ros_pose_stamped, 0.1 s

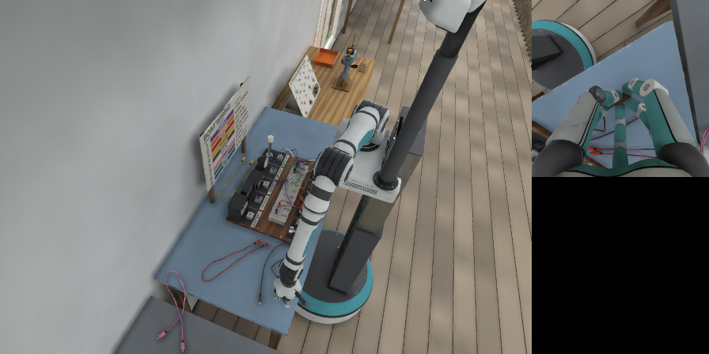R 153 540 861, -1 0 -100, 99 14 -1, 12, tips 0 -9 145, 19 -8 147, 9 13 145, -10 14 146, -14 -6 147. Base. Camera 84 1070 2196, 22 -62 -76, -93 -38 4
pose: {position: {x: 0.1527, y: 0.5405, z: 0.8608}, orientation: {x: -0.657, y: -0.754, z: 0.003, w: 0.001}}
gripper: {position: 0.0122}
thumb: {thumb_x: 0.0000, thumb_y: -0.0087, thumb_z: 0.1452}
index: {index_x: 0.0194, index_y: -0.0084, index_z: 0.1469}
middle: {middle_x: 0.0093, middle_y: 0.0131, middle_z: 0.1455}
ring: {ring_x: -0.0104, ring_y: 0.0141, ring_z: 0.1458}
little: {little_x: -0.0137, little_y: -0.0059, little_z: 0.1466}
base: {forward: 0.0000, left: 0.0000, turn_left: 0.000}

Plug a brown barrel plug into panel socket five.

pose: {position: {x: 0.1506, y: 0.5668, z: 0.8347}, orientation: {x: -0.667, y: -0.745, z: -0.003, w: 0.002}}
gripper: {position: 0.0000}
thumb: {thumb_x: -0.0040, thumb_y: 0.0032, thumb_z: 0.1380}
index: {index_x: -0.0057, index_y: 0.0054, index_z: 0.1289}
middle: {middle_x: 0.0092, middle_y: -0.0046, middle_z: 0.1367}
ring: {ring_x: -0.0012, ring_y: -0.0069, ring_z: 0.1314}
little: {little_x: 0.0063, little_y: 0.0021, little_z: 0.1336}
